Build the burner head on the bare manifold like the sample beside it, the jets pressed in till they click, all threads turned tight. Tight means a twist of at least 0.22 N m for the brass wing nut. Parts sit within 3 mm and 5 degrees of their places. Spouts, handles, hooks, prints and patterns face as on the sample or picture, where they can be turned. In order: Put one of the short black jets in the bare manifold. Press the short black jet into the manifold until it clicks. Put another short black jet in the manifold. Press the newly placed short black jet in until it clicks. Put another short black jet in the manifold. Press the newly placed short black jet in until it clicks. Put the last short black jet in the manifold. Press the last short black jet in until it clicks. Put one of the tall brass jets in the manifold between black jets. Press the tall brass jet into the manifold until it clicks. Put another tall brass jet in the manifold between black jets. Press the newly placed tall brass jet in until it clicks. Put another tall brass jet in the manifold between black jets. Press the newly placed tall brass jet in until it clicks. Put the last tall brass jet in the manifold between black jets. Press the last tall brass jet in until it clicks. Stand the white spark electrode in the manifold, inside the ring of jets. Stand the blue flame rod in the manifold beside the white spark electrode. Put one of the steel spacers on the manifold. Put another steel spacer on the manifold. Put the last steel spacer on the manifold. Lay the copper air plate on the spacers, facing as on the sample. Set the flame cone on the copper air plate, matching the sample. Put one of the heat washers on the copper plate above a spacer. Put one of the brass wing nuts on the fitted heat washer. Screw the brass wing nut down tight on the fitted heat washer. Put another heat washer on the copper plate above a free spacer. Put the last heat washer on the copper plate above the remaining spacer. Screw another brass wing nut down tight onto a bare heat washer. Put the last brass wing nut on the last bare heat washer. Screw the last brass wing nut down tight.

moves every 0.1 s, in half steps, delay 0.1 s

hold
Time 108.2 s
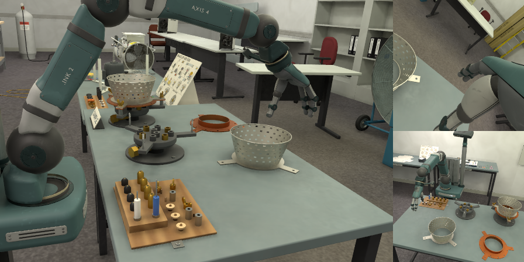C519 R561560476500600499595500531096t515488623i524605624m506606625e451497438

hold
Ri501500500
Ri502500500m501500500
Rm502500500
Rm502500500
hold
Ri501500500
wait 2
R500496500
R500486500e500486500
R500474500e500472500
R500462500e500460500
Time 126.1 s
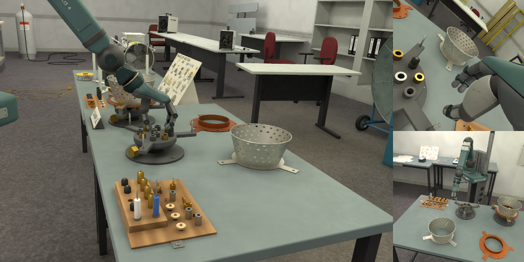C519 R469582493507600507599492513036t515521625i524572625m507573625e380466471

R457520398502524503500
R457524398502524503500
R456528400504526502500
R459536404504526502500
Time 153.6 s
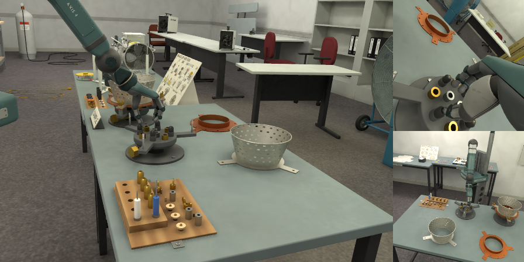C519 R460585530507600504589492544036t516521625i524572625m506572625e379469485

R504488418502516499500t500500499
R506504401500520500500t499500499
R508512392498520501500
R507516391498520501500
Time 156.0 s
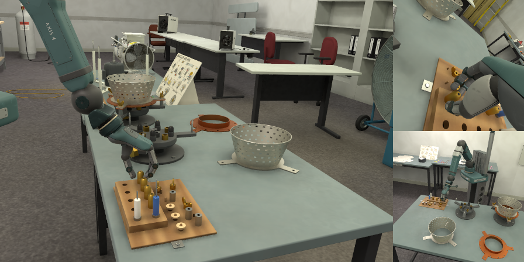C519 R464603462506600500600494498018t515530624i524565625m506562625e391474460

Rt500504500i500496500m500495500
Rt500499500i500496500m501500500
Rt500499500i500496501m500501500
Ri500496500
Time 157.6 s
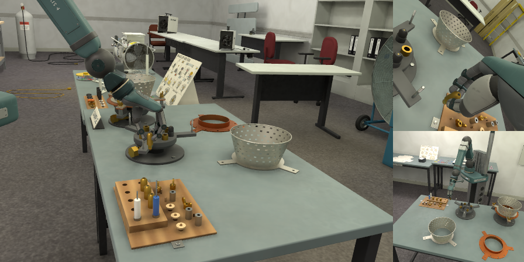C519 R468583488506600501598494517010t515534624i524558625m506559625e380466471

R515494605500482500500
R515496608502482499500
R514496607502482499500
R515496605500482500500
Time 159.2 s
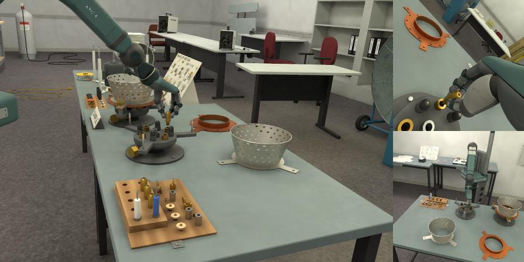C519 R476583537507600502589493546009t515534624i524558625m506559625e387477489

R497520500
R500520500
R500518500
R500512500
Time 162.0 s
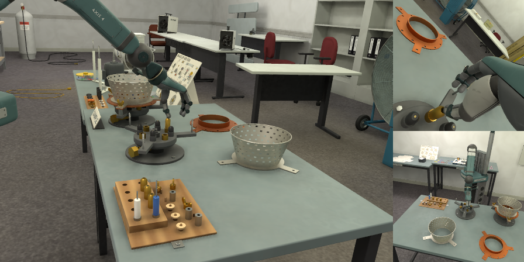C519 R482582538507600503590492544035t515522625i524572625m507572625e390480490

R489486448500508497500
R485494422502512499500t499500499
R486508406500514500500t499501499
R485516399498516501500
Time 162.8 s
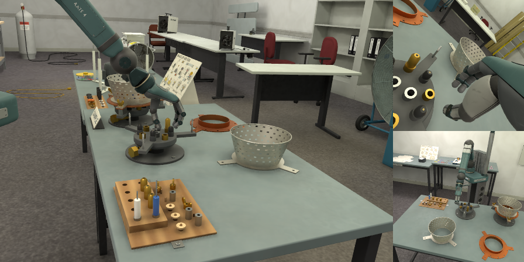C519 R476585505508600502596492526036t515522624i524572625m507572625e386471475

R483520396498518501500
R483518396498520501500
R485518395501520502500
R485518395498520501500
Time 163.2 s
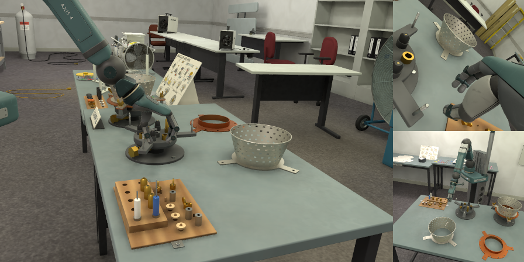C519 R473589483507600501599493512036t515522624i524572625m507572625e386470467

R483518396498520501500
R483518396498520501500
R485518402498520501500
R488514419498516501500
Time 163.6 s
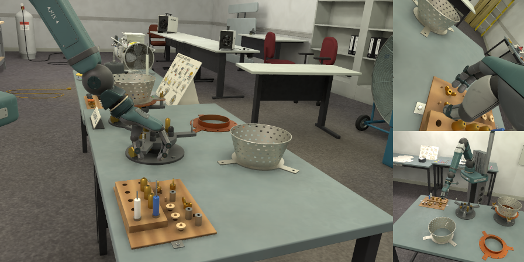C519 R469592462507600500600493498036t515522624i524572625m507572625e386470459

R490510443500512500500
R493504468
hold
hold
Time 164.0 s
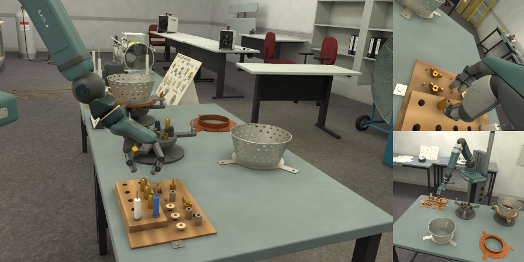C519 R468594452507600499599493490036t515522624i524572625m507572625e387470456

hold
hold
R500520500t500505500i500495500m500495500
R500538500
R502542499i500495500m500495500
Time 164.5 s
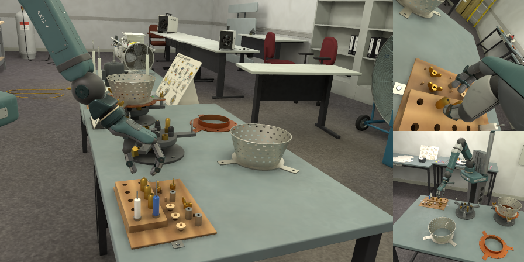C519 R467597452507600499599493490031t515524624i524570625m507570625e389473456

R500534500t500504500i500495500m500495500
R498520501500500500500t500504500i500495500m500495500
Rt500504500i500495500m500495500
Rt499504500i500495500m500495500
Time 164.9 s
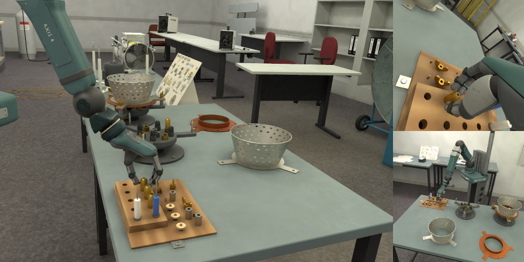C519 R468603452506600499599494490020t516529624i524564625m507564625e392475455

Rt499504500i500495500m500495500
Rt500504500i500495500m500495500
Rt500499500i500495500m500499500
R499500498t500501500i500498500m500498499
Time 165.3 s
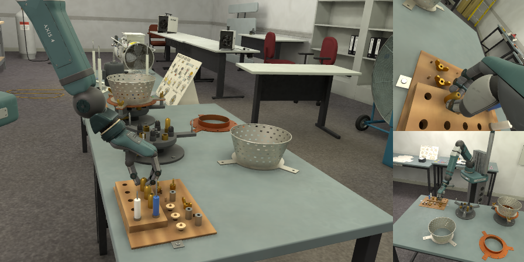C519 R468603452506600499599494491012t515531625i524558626m507559626e392475455

Rt501509498i499497499m500495498
Rt501516495i498495498m499493497
R500496500
R500478500i499493498m499492497
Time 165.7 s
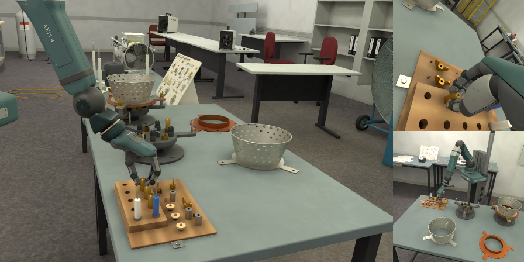C519 R468603452506600499599494490010t515533624i524558626m506559626e392475455

R501456504t501513496i499493497
R501450519500496500500
R504452539500492500500
R508466568500486500500t501514496
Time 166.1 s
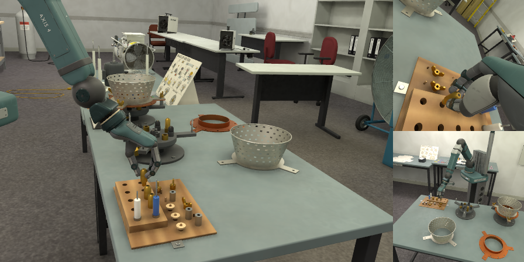C519 R468594454507600499599493492010t515533624i524557625m506558626e386470458

R510478592500480500500t501516495i498493498m500491496
R511484603500478500500t501518494i498492497m500490495
R512484608501478502500t501519494i498491497
R513482609501480502500
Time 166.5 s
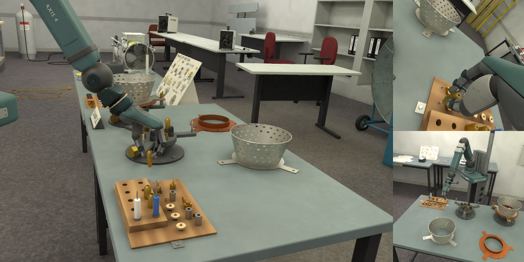C519 R470590473506600500600494507009t515533624i524557625m507558626e385469465

R512484611500480500500
R511484609502480499500
R511484609500480500500
R509484607500480500500
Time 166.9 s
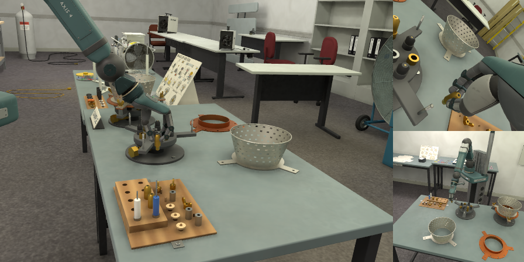C519 R473586496506600501597494522009t515533625i524557625m507558626e385470474

R509484603502482499500
R507486584502486499500
R505490561500490500500
R502494533
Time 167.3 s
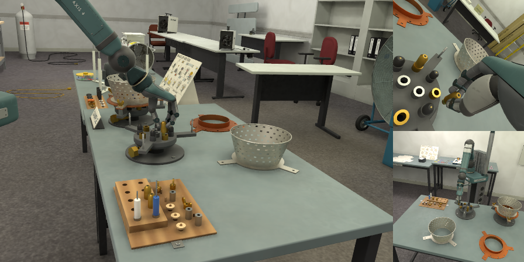C519 R475583515506600502594494533009t515533625i524557625m507558626e385472480

hold
R498500504502500499500
hold
R500500500
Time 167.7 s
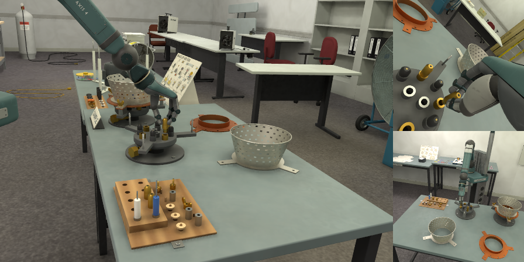C519 R475583518506600502594494534009t515533625i524557625m507558626e385472481

R500500500
R500504503494494499500
R501510504490488497500
R500516503493490498500
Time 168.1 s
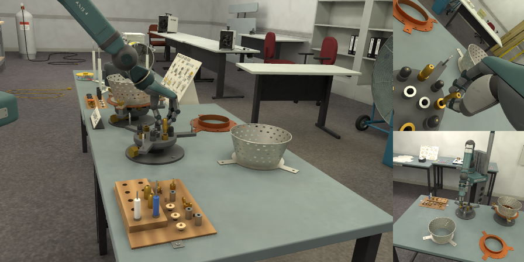C519 R475583518506600500592494538009t515533625i524557625m507558626e386473482

R498520501
R500520500
R500518500
R500512500
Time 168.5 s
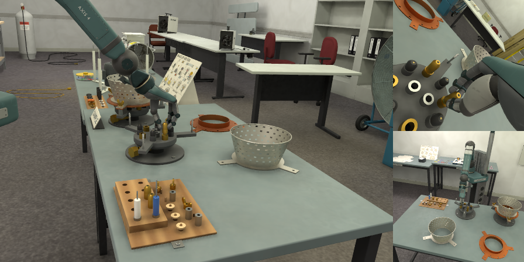C519 R475588519507600498591494540009t515533625i524557625m507558626e388475482

hold
hold
R499504498t500510497i499496498m499495498
R499506498t501500500i500500501m500499500
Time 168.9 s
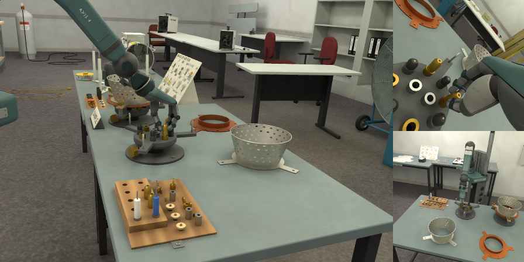C519 R475588519508600498591494540009t515533624i524557625m507558626e388475483

R500504500t500498500i500502500m500502500
R500498500t500496500i500504500m500504500
R502478499t500490499i500511499m500511499
R507460500502502499500t500487499i500515499m500513499
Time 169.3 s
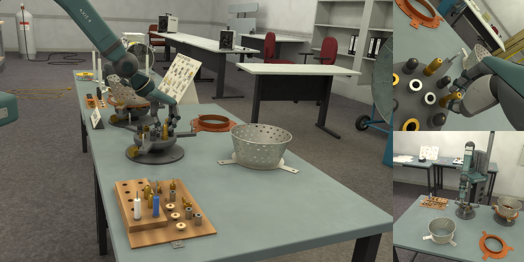C519 R475588519507600498591494540016t515530625i524560626m506562626e387474482

R518462501504506499500t500492500i500510500m500509500
R531474505507508500500t500498500
R531488505506508498500
R522498503506506498500
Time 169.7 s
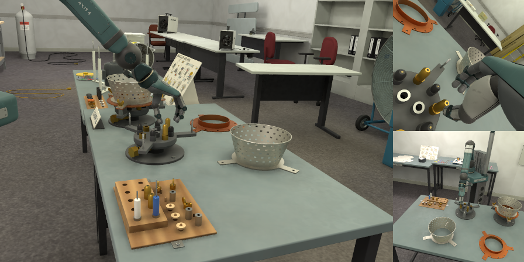C519 R480581519508600501593492536037t515521624i524572625m506573625e387474482

R510512500
R503524498
R502526499
R499530498t500499501
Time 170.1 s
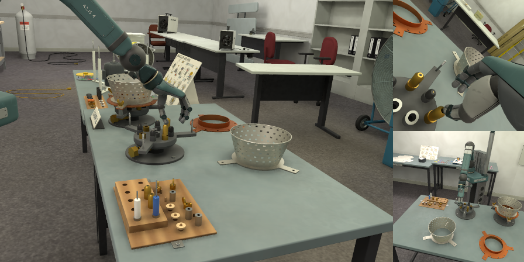C519 R482582520509600503594491534035t515522624i524572625m506573626e389476482

R500530500500500500500
hold
hold
hold
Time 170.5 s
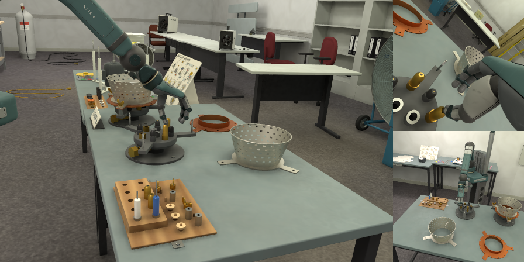C519 R482583520508600503594492534036t514522624i524572625m506573626e389476482

R500512497
R501494492
R500488470500504497500t501498502
R492486442500510497500t500499501
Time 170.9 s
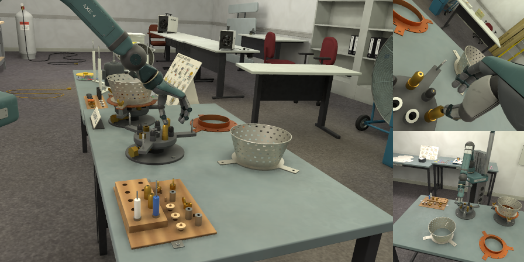C519 R482582517508600502594492533036t515521625i524572625m506573626e388474481

R486494416502514499500t500500499
R488504402500516500500t500501499
R487510395498518501500
R485510392498518501500
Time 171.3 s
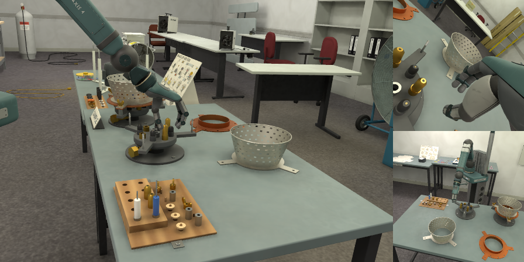C519 R479582498508600502597492522036t515522624i524572625m506573626e386470473

R485510392498520501500
R488512392498520501500
R487516391500520503500
R487516391500522503500
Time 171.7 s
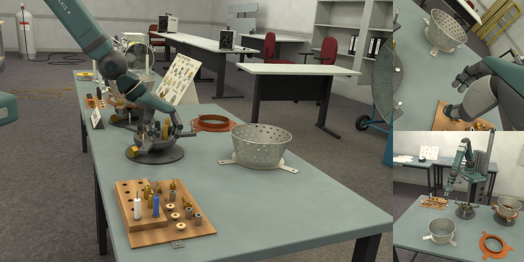C519 R476585476507600501599493507036t515522624i524572625m506573626e385469465

R487516391500522500500
R485520392498520501500
R485524395498520501500
R486528401498520501500
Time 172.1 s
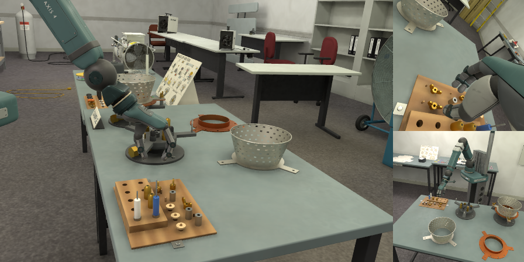C519 R473589454507600500599493492036t515522624i524572625m506573626e386469457

R490530423498514501500
R495528449498510501500
R497518475
hold
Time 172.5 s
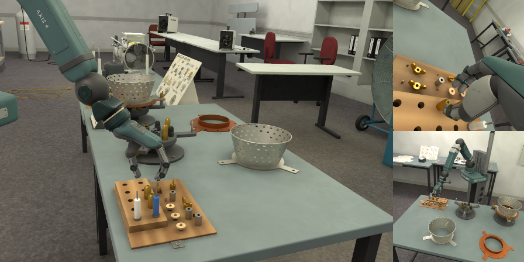C519 R471594442506600499599494484036t515522624i524572625m506573626e388472452

hold
hold
R500518497t500505500i500495500m500495500
R500536497
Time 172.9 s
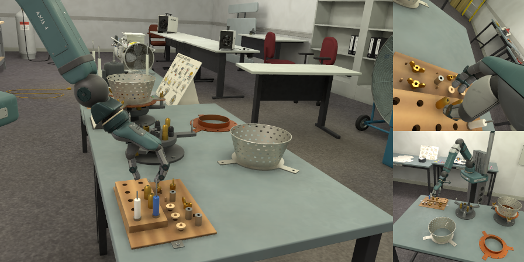C519 R471595442506600499599494484034t515523624i524571625m506572626e389473452

R500542500t500505500i500495500m500494500
R500534500t500504500i500495500m500494500
R498520501t500504500i500495500m500494500
Rt500504500i500495500m500494500
